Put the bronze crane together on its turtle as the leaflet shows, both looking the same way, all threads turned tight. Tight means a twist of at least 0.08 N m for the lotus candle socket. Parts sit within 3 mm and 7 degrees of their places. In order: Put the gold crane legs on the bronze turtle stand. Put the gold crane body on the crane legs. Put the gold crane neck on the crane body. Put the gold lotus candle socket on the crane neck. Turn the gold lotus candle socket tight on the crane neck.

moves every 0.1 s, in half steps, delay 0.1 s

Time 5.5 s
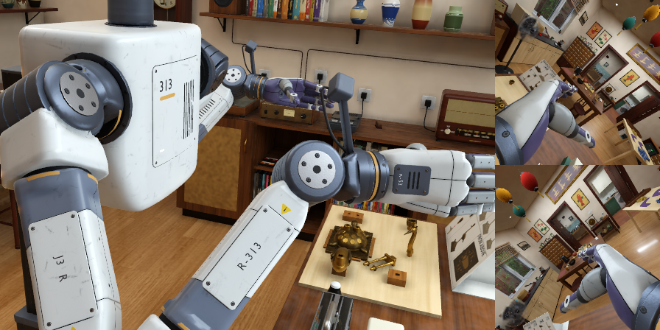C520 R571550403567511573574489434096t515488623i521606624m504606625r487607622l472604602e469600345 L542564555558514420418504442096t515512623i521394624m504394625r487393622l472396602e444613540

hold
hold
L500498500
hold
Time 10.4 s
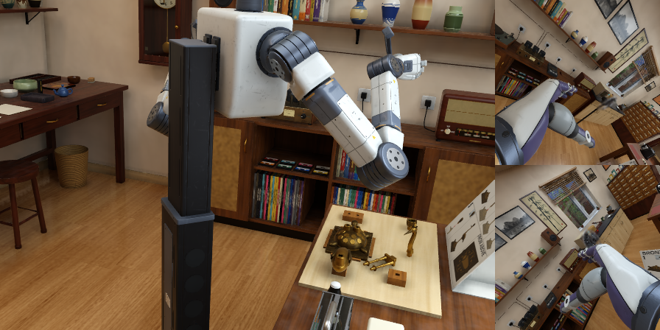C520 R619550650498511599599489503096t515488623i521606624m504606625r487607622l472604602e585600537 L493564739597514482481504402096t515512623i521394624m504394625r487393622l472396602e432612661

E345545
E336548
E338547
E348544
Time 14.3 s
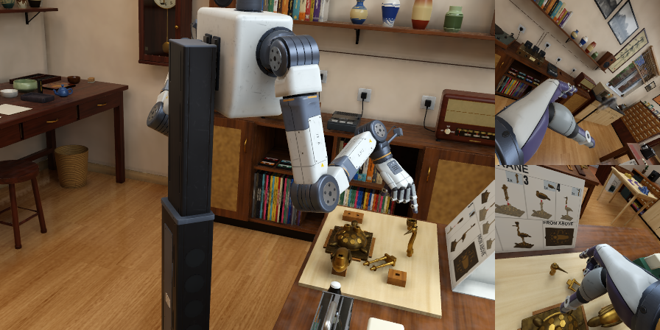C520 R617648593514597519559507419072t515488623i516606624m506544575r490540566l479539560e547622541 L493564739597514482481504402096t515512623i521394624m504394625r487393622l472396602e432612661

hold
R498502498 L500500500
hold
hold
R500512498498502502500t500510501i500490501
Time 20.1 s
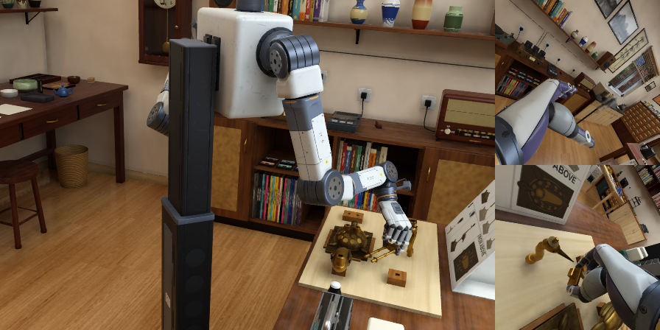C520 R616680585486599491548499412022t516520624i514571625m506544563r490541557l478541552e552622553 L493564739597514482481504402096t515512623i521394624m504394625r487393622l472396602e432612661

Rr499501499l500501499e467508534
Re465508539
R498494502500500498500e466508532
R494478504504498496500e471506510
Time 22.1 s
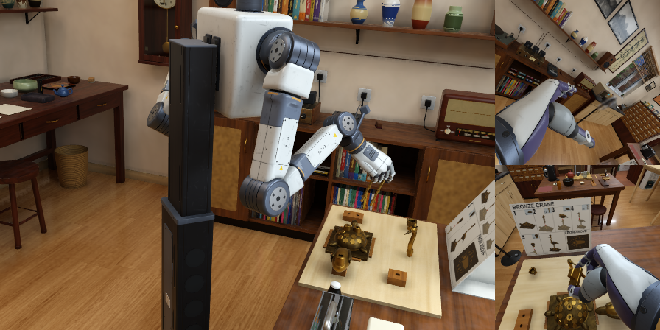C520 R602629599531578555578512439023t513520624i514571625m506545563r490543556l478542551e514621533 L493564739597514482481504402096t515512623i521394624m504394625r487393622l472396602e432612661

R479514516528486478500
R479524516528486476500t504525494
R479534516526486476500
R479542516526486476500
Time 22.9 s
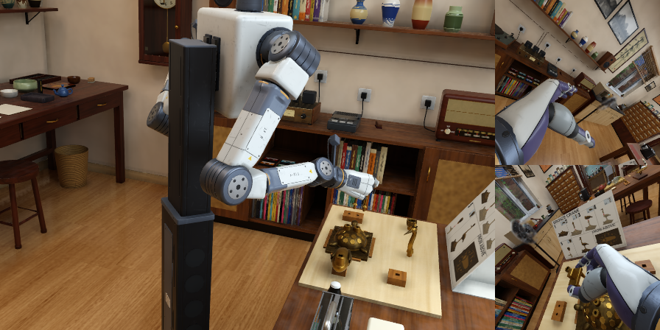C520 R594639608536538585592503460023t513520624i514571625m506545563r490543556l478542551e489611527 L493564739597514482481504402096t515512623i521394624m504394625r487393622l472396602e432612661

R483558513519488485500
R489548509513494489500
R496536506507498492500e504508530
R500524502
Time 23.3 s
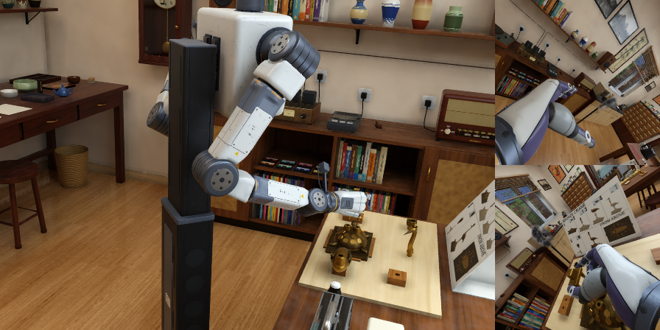C520 R590651611532522592594497467023t513520624i514571625m506545563r490543556l478542551e483612542 L493564739597514482481504402096t515512623i521394624m504394625r487393622l472396602e432612661

R500514498
hold
hold
hold
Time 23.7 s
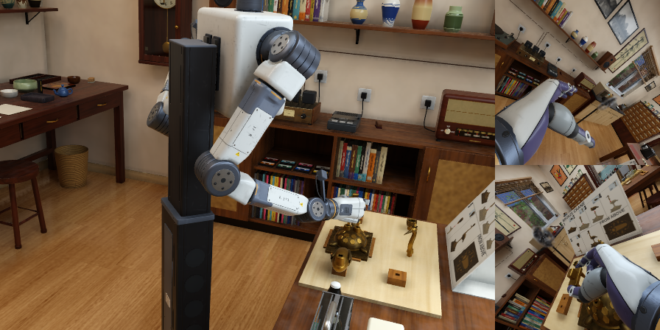C520 R590654611533521592594496468023t513520624i514571625m506545563r490543556l478542551e485613543 L493564739597514482481504402096t515512623i521394624m504394625r487393622l472396602e432612661

R502500502500500502500
R504500504500498506500
R506498504499498508500
R506498504499500510500
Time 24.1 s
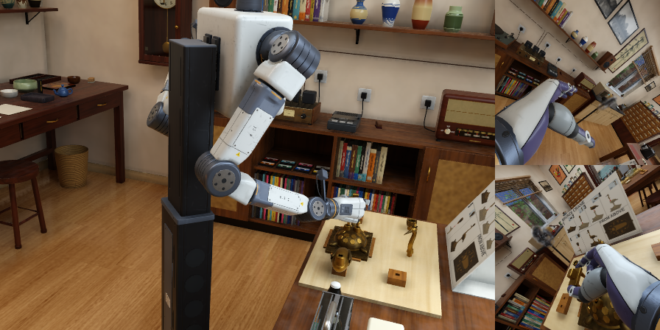C520 R591654611532522592595497468023t513520624i514571625m506545563r490543556l478542551e485613542 L493564739597514482481504402096t515512623i521394624m504394625r487393622l472396602e432612661

R506500504e514504479
R502506504500500504500e511504489
R500510500
R500512498
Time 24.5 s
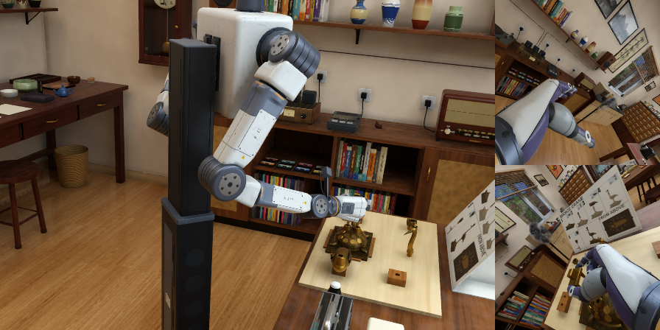C520 R592655612531523592595502468023t513520624i514571625m506545563r490543556l478542551e488614538 L493564739597514482481504402096t515512623i521394624m504394625r487393622l472396602e432613661

R500512500
R500510500
R500510500t504525493
R500510498
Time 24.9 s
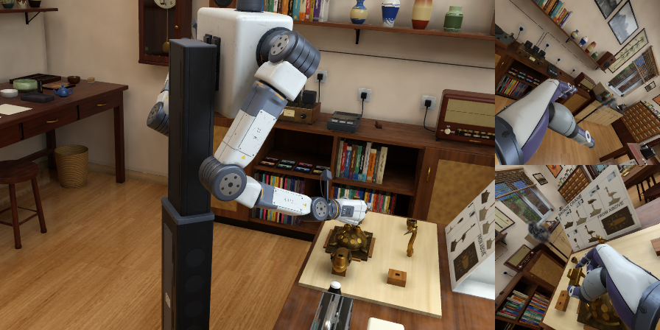C520 R592657612530524592595502468023t513520624i514571625m506545563r490543556l478542551e488614539 L493564739597514482481504402096t515512623i521394624m504394625r487393622l472396602e432612661

R500510500
R500510500
R500508500
R500506500
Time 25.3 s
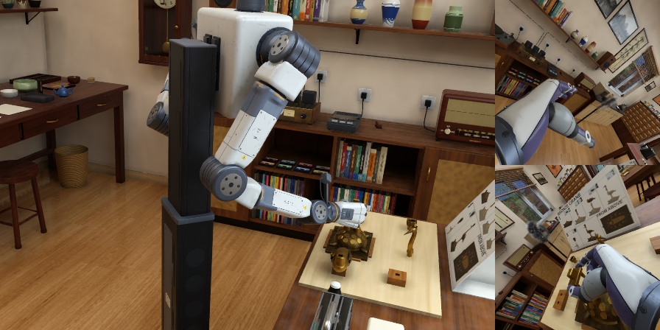C520 R592659612530523592595502468023t514520624i514571625m506545563r490543556l478542551e489615540 L493564739597514482481504402096t515512623i521394624m504394625r487393622l472396602e432612661

R500500500
hold
hold
hold
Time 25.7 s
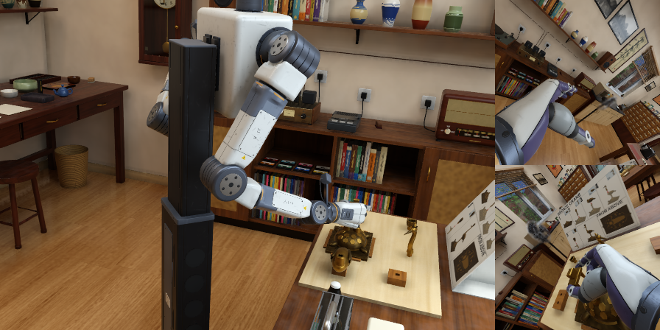C520 R592659612531524592595502468023t515520624i514571625m506545563r490543556l478542551e489615541 L493564739597514482481504402096t515512623i521394624m504394625r487393622l472396602e432612661

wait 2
Rt502523495i503478494
Rt501510498i502490498 L500500500
Rt500499500i500501500
Rt500498500i500503500
Rt500496500i499505500
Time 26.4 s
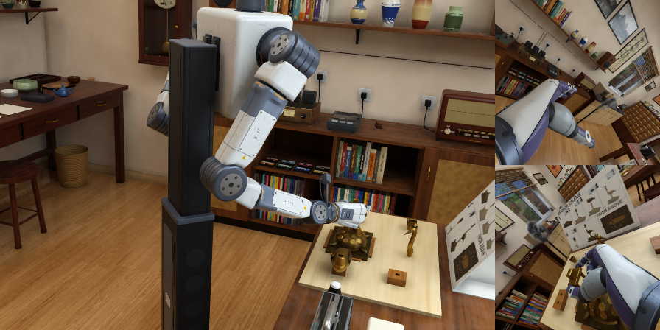C520 R592659612530524592595502468025t515518624i515572625m506545563r490543556l478542551e489615540 L493564739597514482481504402096t515512623i521394624m504394625r487393622l472396602e432612661

Rt500489500i500513500m500499504r500499502l500499501
Rt500485500i500514500m500498507r500498506l501498505
Rt501491500i501510500m500498508r500499504l500498504
Rt501497500m500500506r500498506l501498504
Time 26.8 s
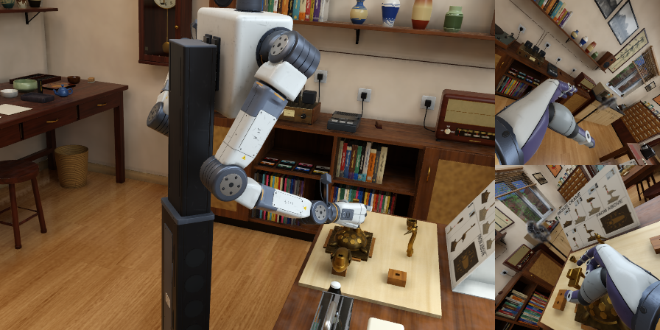C520 R592659612530524592595502468043t515506624i514585625m506543568r490542559l478540553e489615540 L493564739597514482481504402096t515512623i521394624m504394625r487393622l472396602e432612661

Rt500502500m500501505r500499505l501499504
Rl501499504
R498498498m500500502l500500503
R496496494r500500501
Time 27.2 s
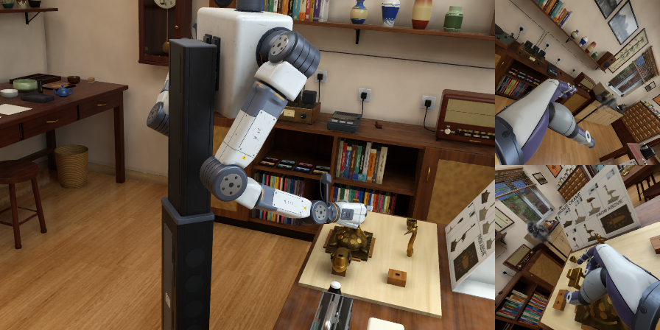C520 R592659612530524592595502468044t515507624i515587625m506544574r490540565l479539558e489615540 L493564739597514482481504402096t515512623i521394624m504394625r487393622l472396602e432612661

R495494486
R494490479
R490486471
R489480463
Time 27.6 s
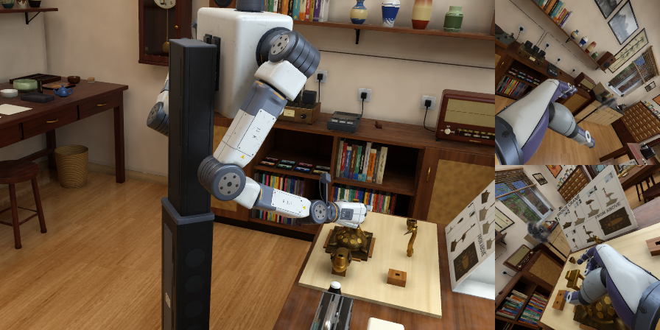C520 R590658609530524592595502468043t515507624i515587625m506543574r490540566l478539559e488614538 L493564739597514482481504402096t515512623i521394624m504394625r487393622l472396602e432612661

R486474453
R482470445
R484474451
R489482463
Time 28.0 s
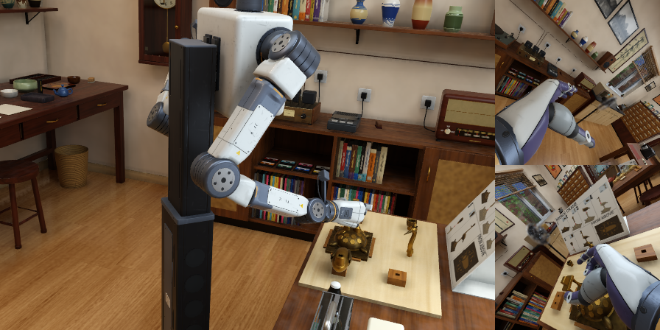C520 R587652599530524592595502468043t515507624i515587625m506543574r490540566l478539559e484609529 L493564739597514482481504402096t515512623i521394624m504394625r487393622l472396602e432612661

R493490481
hold
hold
hold
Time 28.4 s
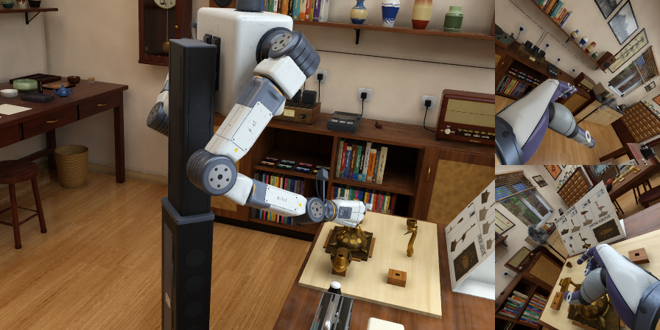C520 R586650595530524592595502468043t515507624i515587625m506543574r490540566l478539559e482606525 L493564739597514482481504402096t515512623i521394624m504394625r487393622l472396602e432612661

hold
R500500498t500499500i500502500m500500502
Rt500494501i502507501m499502516r500498507l501499503
Rt500488500i504513500m498515536r499504532l502497517
Rt500484499i505514499m498547547r496535553l498515542
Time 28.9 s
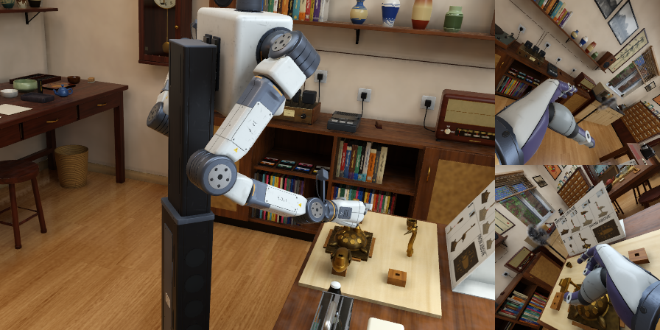C520 R586650595531524592595502468049t515503625i516592626m506543584r490539570l479538561e482606525 L493564739597514482481504402096t515512623i521394624m504394625r487393622l472396602e432612661

Rt500487498i504511498m499559534r497561547l493548545
Rm500541515r499558525l492563526
Ri501503499m500522500r500532504l494548504
Rm500509500r501514498l499526493
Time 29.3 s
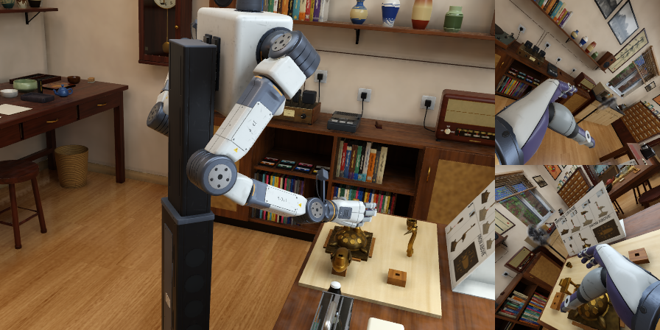C520 R586650595530524592595502468096t515488623i521605624m504599626r487597623l472588608e482606525 L493564739597514482481504402096t515512623i521394624m504394625r487393622l472396602e432612661

Rt500502501i500498501m500498500r500502498l500505498
R498500498496500500500t500510501i500491501r500498499l501499500
R496500494490500501500m500496500l500499501
R495500488482502503500t501506501m500496500r500495500l500501500
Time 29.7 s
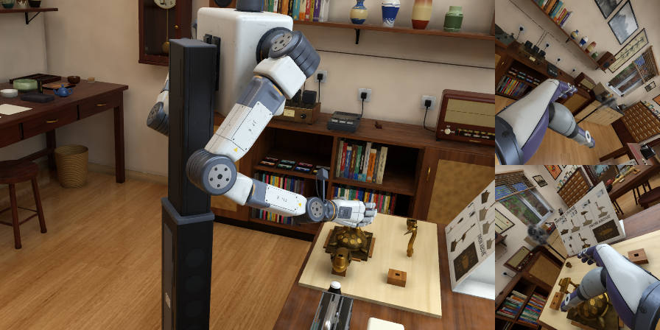C520 R586651595531525592595502468092t514492624i521599626m504599626r488600621l472599605e482605525 L493564739597514482481504402096t515512623i521394624m504394625r487393622l472396602e432612661

R491502483473502506500i500498500l500498501
R488504479467502508500l500498501
R488504479463502507500t500499499l500497501
R488506479461502507500t499500499
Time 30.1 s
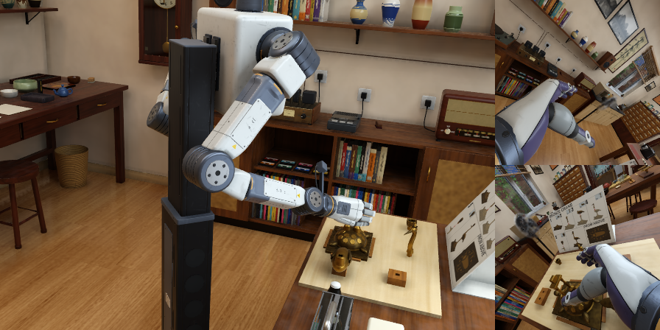C520 R584652591530545584594499467083t516497625i521596625m504596626r488596621l472596606e481602521 L493564739597514482481504402096t515512623i521394624m504394625r487393622l472396602e432612661

R488508479461502507500t499501500i500498500m500499500
R488510477461504507500t499500500i500501500m500500499e502486480
R488510479461504507500t500501500i500501500
R488512479461502507500m500501500
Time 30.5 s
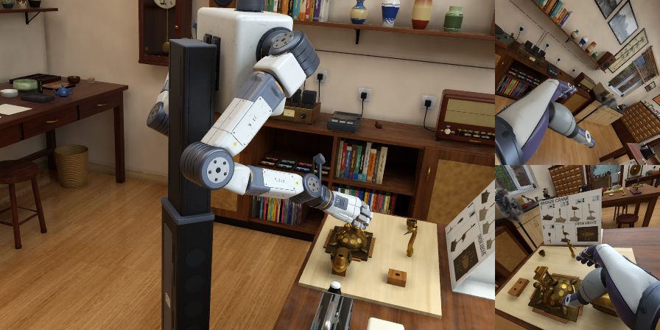C520 R581654585529568568594495465083t515497625i521595625m504595625r488596621l473594607e480598516 L493564739597514482481504402096t515512623i521394624m504394625r487393622l472396602e432612661

R487516481461502507500
R488518479461502507500
R487518481463502507500e508508503
R487520481463502507500e521512492
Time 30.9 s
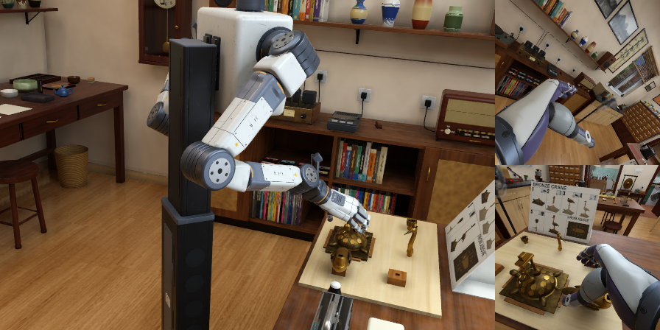C520 R578658580526585546593490466083t515498625i521596625m504596625r488596621l473594607e481598515 L493564739597514482481504402096t515512623i521394624m504394625r487393622l472396602e432612661

R489522481461502507500e520516500
R490524479461504507500e511518515
R487526481461504507500e511520519
R487526483463502507500e521522510
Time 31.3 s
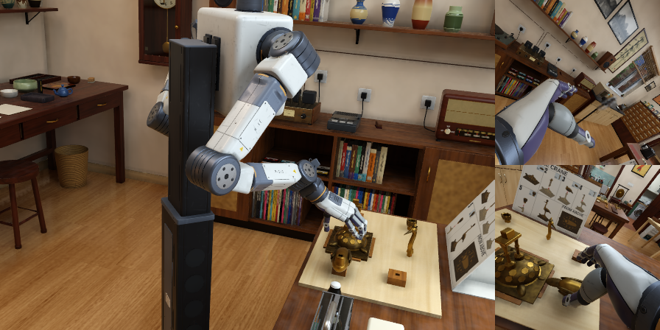C520 R576664575522596520593486467083t515498625i521596625m504596625r488596621l473594607e484601516 L493564739597514482481504402096t515512623i521394624m504394625r487393622l472396602e432612661

R489526483465502507500e521520510
R493524485471502506500e513518515
R495516490480502504500
R496510494488500503500
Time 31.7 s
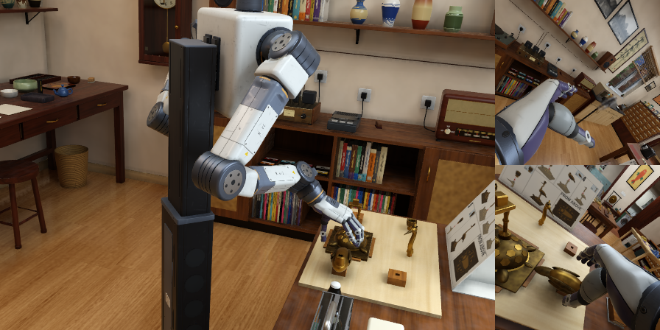C520 R573669571518598498594483469083t515498625i521596625m504596625r488596621l473594607e487605518 L493564739597514482481504402096t515512623i521394624m504394625r487393622l472396602e432612661

hold
hold
R500500500
hold
R500506500
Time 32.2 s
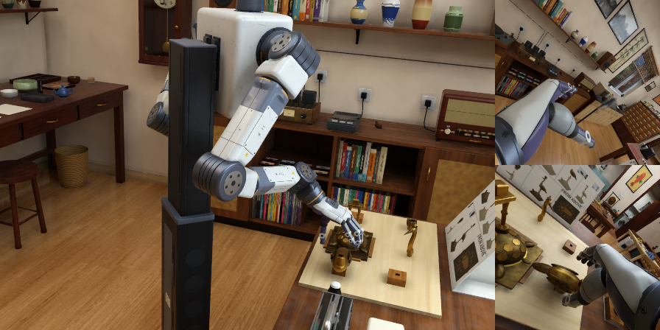C520 R573669570517598494594483470083t515498625i521596625m504596625r488596621l473594607e487606520 L493564739597514482481504402096t515512623i521394624m504394625r487393622l472396602e432613661

R502514500
R506526498
R508540499
R508544499
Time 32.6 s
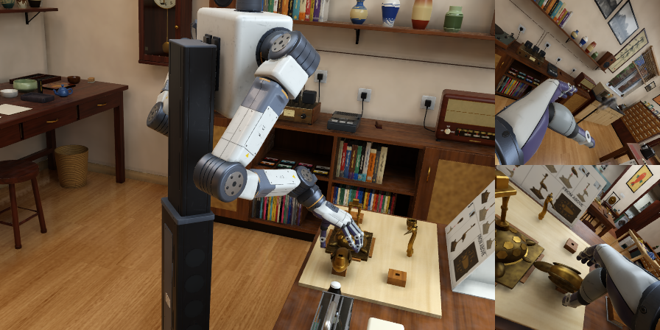C520 R574673570517598494594482470083t515498625i521596625m504596625r488596621l473594607e488607520 L493564739597514482481504402096t515512623i521394624m504394625r487393622l472396602e432613661

R508540499
R506532498e518510499
R504528498e523508492
R502520498e519504493
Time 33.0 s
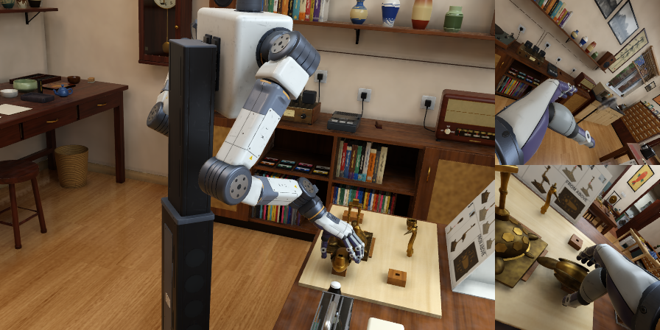C520 R575681570517598494594482470083t515498625i521596625m504596625r488596621l473594607e491609521 L493564739597514482481504402096t515512623i521394624m504394625r487393622l472396602e432613661

R502512500e510502499
R500506500
hold
hold
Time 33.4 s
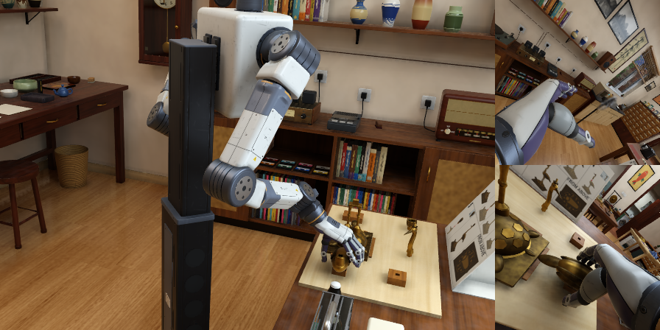C520 R576684570517598494594482470083t515498625i521596625m504596625r488596621l473594607e493610521 L493564739597514482481504402096t515512623i521394624m504394625r487393622l472396602e432612661

R500500500
Rt500501500i500498500m500498500r500497500l500497501
Rt500504500i500495500m500495500r500495500l500494502
Rr500495500l500494501
Rt500504500i500495500m500495500r500495500l499497500
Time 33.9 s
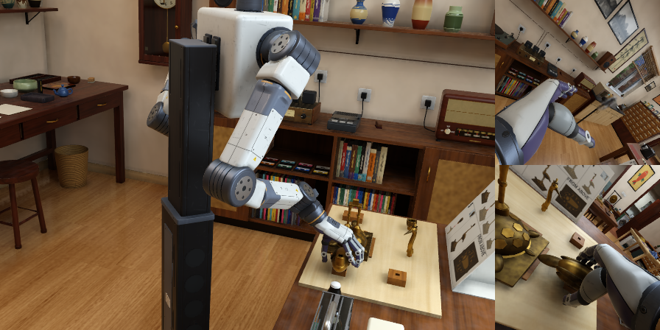C520 R576684570517598494594483470077t515501625i521593625m504593625r488593621l473587610e493610521 L493564739597514482481504402096t515512623i521394624m504394625r487393622l472396602e432612661

Rt500503500i500495500m500495500r500495500l499500499
Rt500503500i500495500m500495500r500495500l499502499
Rt500503500i500495500m500495500r500495500l499503498
Rt500503500i500495500m500495500r500495500l499504498
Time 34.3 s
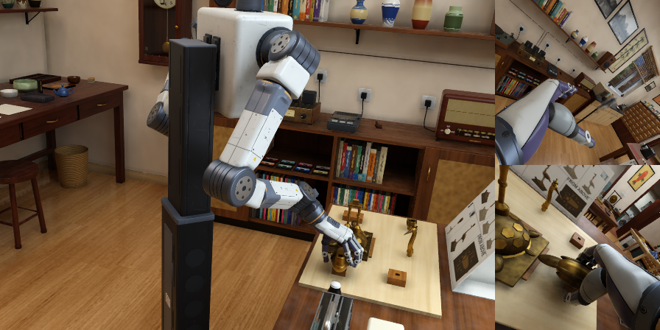C520 R576684570517598494594483470068t515504625i521587625m504587625r488587621l473582611e493610521 L493564739597514482481504402096t515512623i521394624m504394625r487393622l472396602e432612661

Rt500503500i500495500m500495500r500495500l499507498
Rt500504500i500495500m500495500r500495500l499508498
Ri500495500m500495500r500495500
Rt500504500i501500500m500495500r500495500
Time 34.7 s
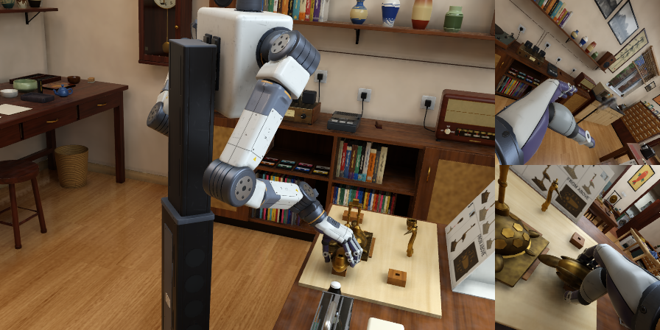C520 R576684570517598494594483470059t515508625i521582625m504582625r488581621l473587610e493610521 L493564739597514482481504402096t515512623i521394624m504394625r487393622l472396602e432612661

Rt500504500i500501500m499500500r499500500
Rt500504500m500502500r500501500
Rt500504500m500502500r500502500
Rt500504500
Rt500504500
Rt500504500
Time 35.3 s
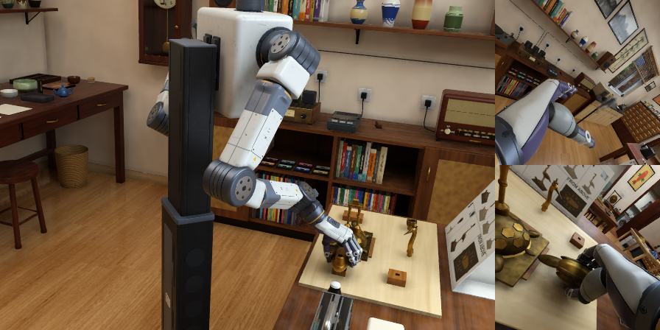C520 R576684570517598494594483470052t515515625i521582625m504581626r487581622l472590609e493610521 L493564739597514482481504402096t515512623i521394624m504394625r487393622l472396602e432612661

Rt500500499
Rt500508499i500495500m500497500r500499500
Rt501520496i500489499m500494499r500497500
Rt502531492i500483498m500491498r500496500l500499500
Rr500496500
R502494500t502530492i500482497m500490498r500496499l500499500
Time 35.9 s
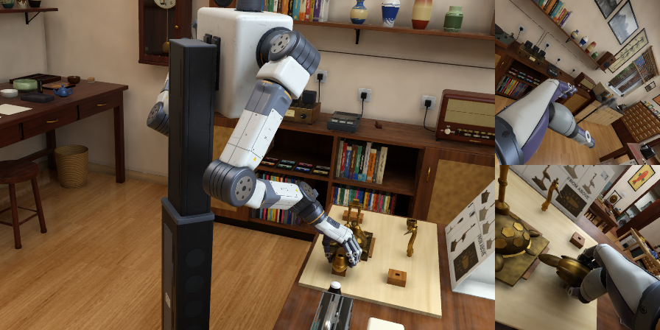C520 R575684570516598494594483470046t515519624i521580625m504579625r487579622l472589609e493610521 L493564739597514482481504402096t515512623i521394624m504394625r487393622l472396602e432612661

R500488500r500496499l500498501
R500474500
R500460500t502530491i499482497
R500452500l500501500
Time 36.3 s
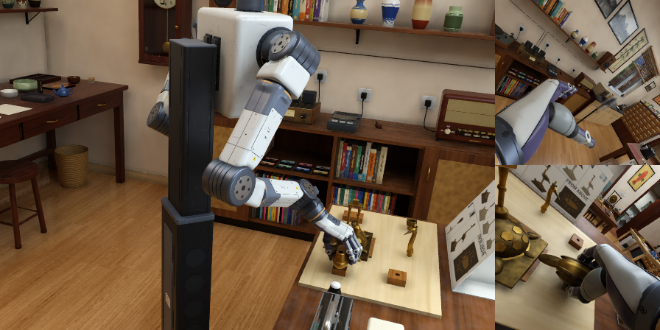C520 R576681570516598494594483470045t515519624i521579625m504579625r487577621l472588610e493609520 L493564739597514482481504402096t515512623i521394624m504394625r487393622l472396602e432612661

R498456500
R498472500
R500488502
hold
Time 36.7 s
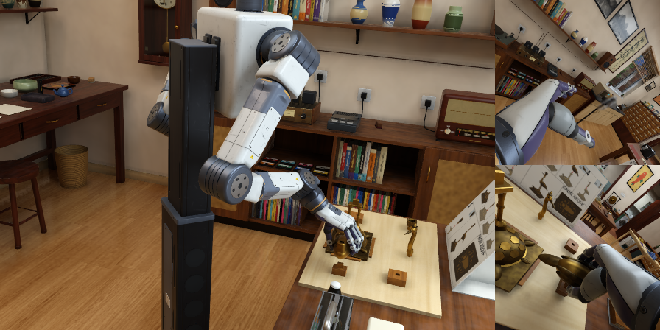C520 R575674570516598495594483470045t516519624i521580625m504579625r487577621l472588610e491608519 L493564739597514482481504402096t515512623i521394624m504394625r487393622l472396602e432612661

hold
R500494502500494500500
R502490504500488500500
R503482508500478500500e523490464
